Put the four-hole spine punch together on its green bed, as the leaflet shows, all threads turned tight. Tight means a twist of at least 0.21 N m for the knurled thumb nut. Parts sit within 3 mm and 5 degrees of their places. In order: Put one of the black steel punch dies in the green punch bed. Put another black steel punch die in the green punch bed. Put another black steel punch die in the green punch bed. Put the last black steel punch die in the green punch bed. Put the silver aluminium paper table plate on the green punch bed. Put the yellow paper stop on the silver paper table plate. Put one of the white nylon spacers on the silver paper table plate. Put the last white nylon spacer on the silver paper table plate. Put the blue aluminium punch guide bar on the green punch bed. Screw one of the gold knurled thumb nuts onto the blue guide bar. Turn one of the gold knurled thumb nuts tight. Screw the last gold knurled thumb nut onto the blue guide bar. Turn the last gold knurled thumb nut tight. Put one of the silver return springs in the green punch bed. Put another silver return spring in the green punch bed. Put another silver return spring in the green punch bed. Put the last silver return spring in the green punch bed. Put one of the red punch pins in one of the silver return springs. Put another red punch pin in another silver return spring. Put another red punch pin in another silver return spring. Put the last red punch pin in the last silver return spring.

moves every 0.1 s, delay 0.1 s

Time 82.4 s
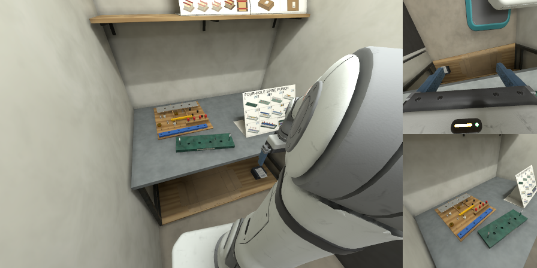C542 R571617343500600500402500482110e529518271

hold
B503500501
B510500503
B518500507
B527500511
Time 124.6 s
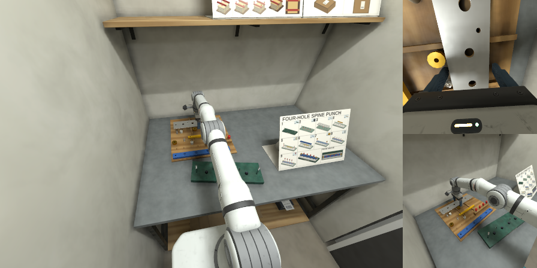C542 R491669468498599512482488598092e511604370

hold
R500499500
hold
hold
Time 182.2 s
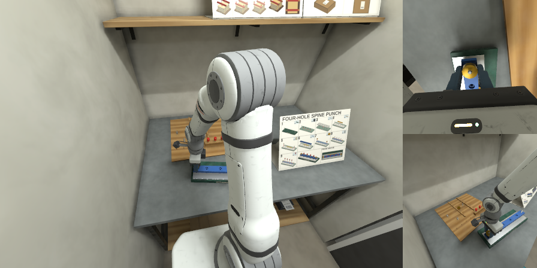C542 R492657363500600500524500597031e515526309

R500500500500556499500
R500500500500552499500
R500500500500533500500
hold
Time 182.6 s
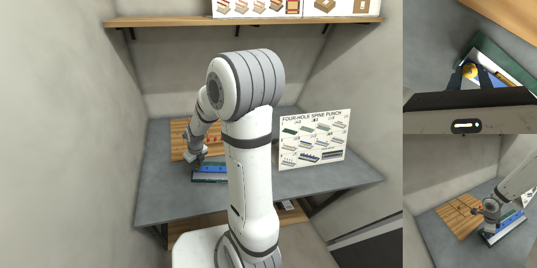C542 R492657363500600500581500559031e515526309

R500500500500502500500
hold
hold
R500500500500500500510
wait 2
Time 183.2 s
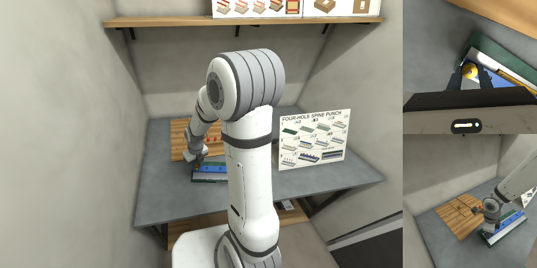C542 R492657363500600500582500557033e515526309

hold
R500500500500496500500
R500500500500477500500
R500500500500456500500
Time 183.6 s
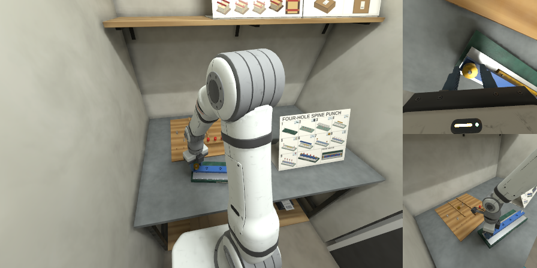C542 R492657363500600500578500563041e515526309

R500500500500445500500
R500499500500444500500
R500499500500444500500
R500500500500444500500
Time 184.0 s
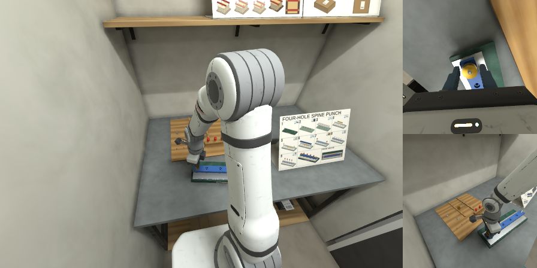C542 R492657363500600500509500600041e515526309

R500500500500443500500
R500500500500443500500
R500500499499444500500
R500500499499444500500
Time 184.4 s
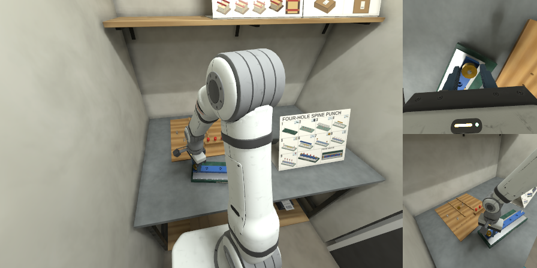C542 R492657363500600501431500573041e515526309

R500500500500444500500
R500500500500444500500
R500500500500444500500
R500500500500444500500
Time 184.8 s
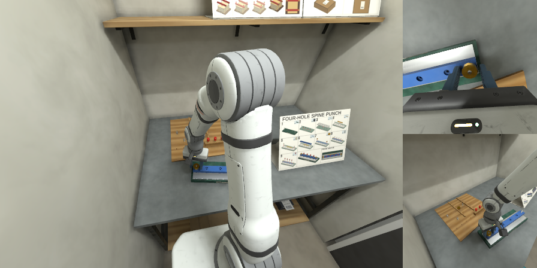C542 R492657363500600500400500497041e515526309

R501499500500444500500
R500499500500443500500
R500500500500443500500
R500500500500444500500
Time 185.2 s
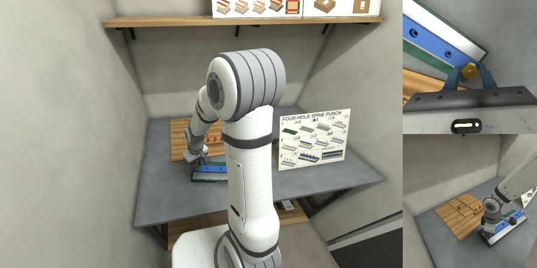C542 R492657363500600501436500423041e515525309

R500500500500444500500
R500500500500444500500
R500500500500444500500
R500500500500444500500
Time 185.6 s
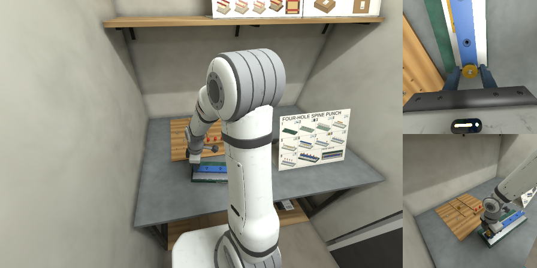C542 R492657363500600500515500401041e515526309

R500500500500444500500
R500500500500443500500
R500499500500443500500
R500499500500448500500
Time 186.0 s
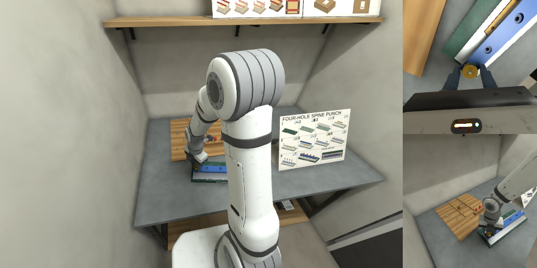C542 R492657363500600500584500446041e515526309

R500500500500467500500
R500500500500488500479
hold
hold
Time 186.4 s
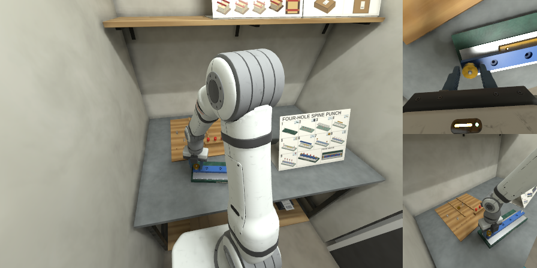C542 R492657363500600500599500483039e515526309

hold
hold
hold
R500500500501504500500
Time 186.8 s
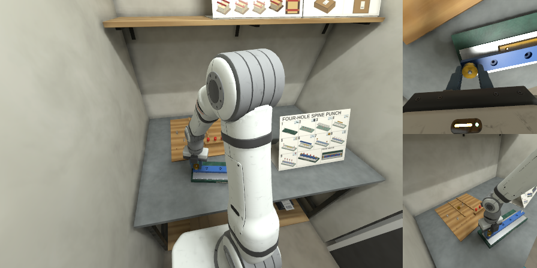C542 R492657363500600500599500483031e515526309

R500500500501524500500
R500500500500545500500
R500500500500554500500
R500500500500556500500
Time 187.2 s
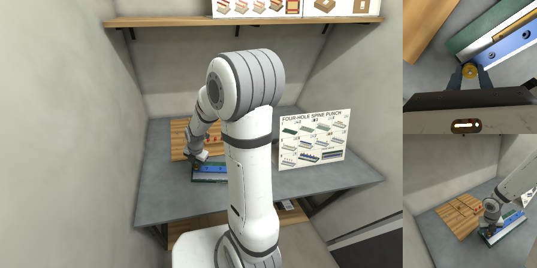C542 R492657363500600500575500434031e515526309

R500500500500556500500
R500500500500556500500
R499500500500557500500
R499500500500557500500
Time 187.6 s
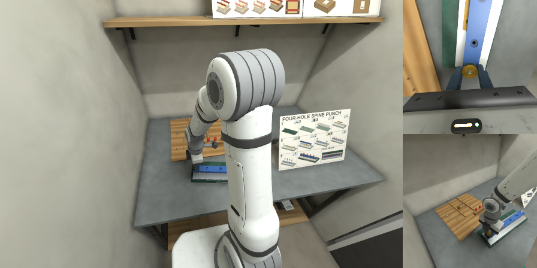C542 R492657363500600500500500400031e515526309

R499500500500556500500
R499500500500556500500
R500500500500556500500
R500500500500557500500
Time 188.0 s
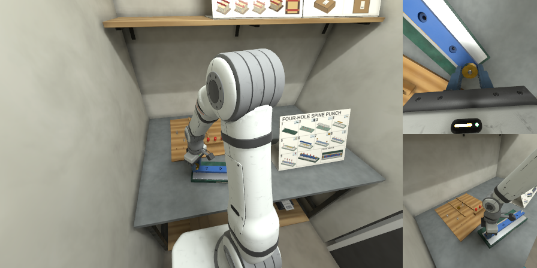C542 R492657363500600500425500434031e515526309

R500500500501557500500
R500500500501556500500
R500500500500556500500
R500500500500556500500
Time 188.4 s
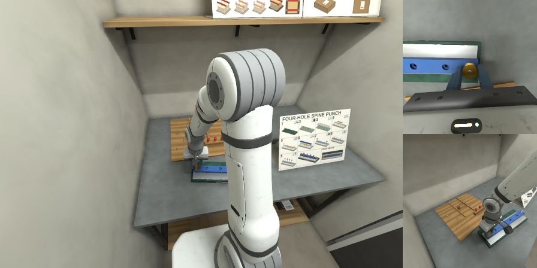C542 R492657363500600501401500512031e515526309

R500500500500557500500
R500500500500557500500
R500500500500556500500
R500500500500556500500
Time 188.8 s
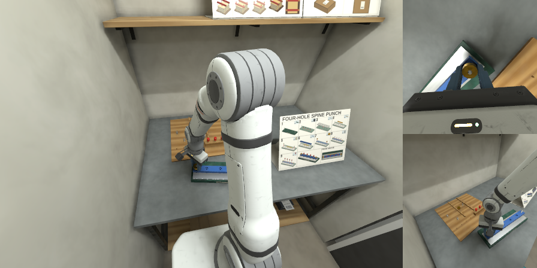C542 R492657363500600501443500582031e515526309

R500500500500557500500
R500500500500557500500
R500500500500556500500
R500500500500556500500
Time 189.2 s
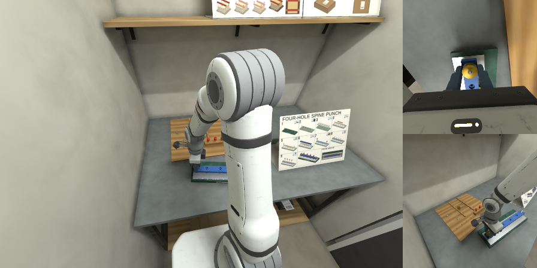C542 R492657363500600500524500597031e515526309

R500500500500556500500
R500500500500553500500
R500500500500533500500
R500500500500512500500
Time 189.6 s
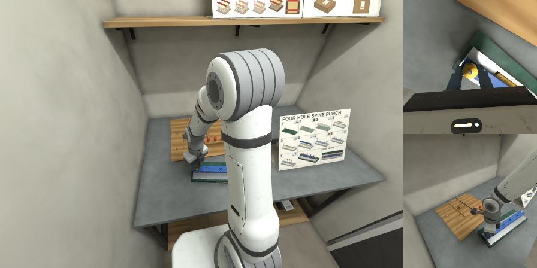C542 R492657363500600500581500558031e515526309

hold
hold
R500500500500500500510
hold
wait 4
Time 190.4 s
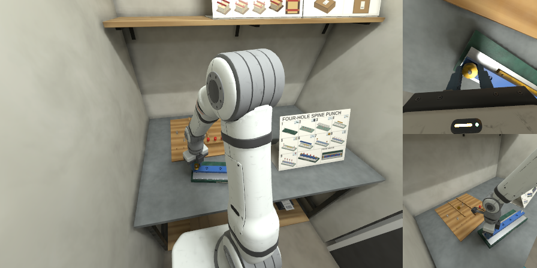C542 R492657363500600500582500557033e515526309

hold
hold
R500500500500496500500
R500500500500476500500
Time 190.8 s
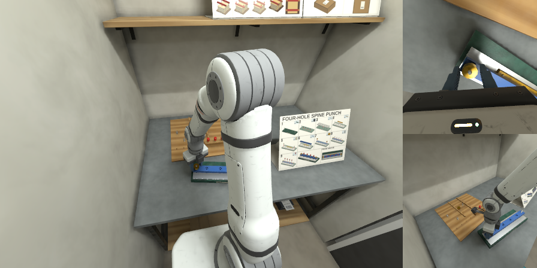C542 R492657363500600500582500557041e515526309

R500500500500455500500
R500500500500446500500
R500500500500444500500
R500500500500444500500
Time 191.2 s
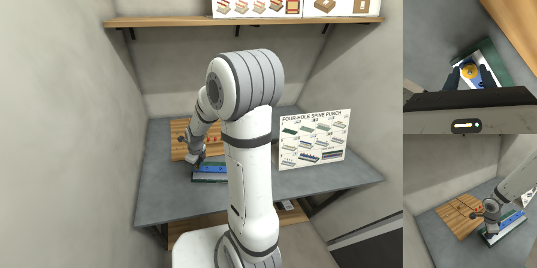C542 R492657363500600500530500595041e515526309

R500499500500444500500
R500499499500444500500
R500500499500443500500
R500500500499443500500
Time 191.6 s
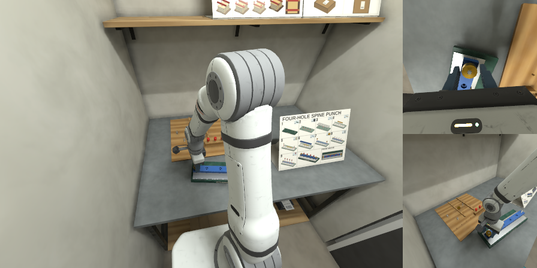C542 R492657363500600501449499586041e515526309

R500500500499444500500
R500500500500444500500
R500500500500444500500
R500500500500444500500
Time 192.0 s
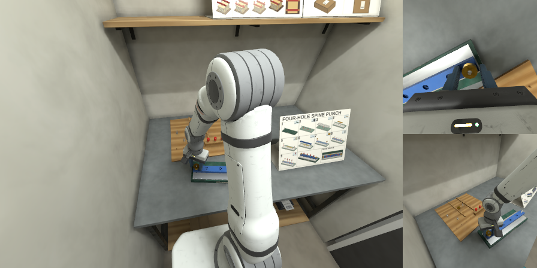C542 R492657363500600500402500518041e515526309

R500500500500444500500
R500499500500444500500
R500499500500444500500
R500500500500443500500
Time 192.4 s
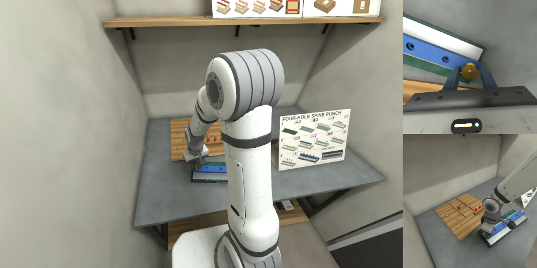C542 R492657363500600500421500439041e515526309

R500500500500443500500
R500500500500444500500
R500500500500444500500
R500500500500444500500
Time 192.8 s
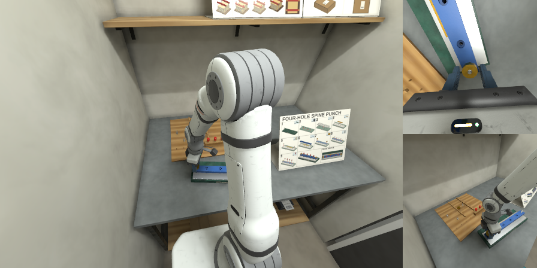C542 R492657363500600500494500400041e515526309

R500500500500444500500
R500500500500444500500
R500500500500444500500
R500499500500443500500
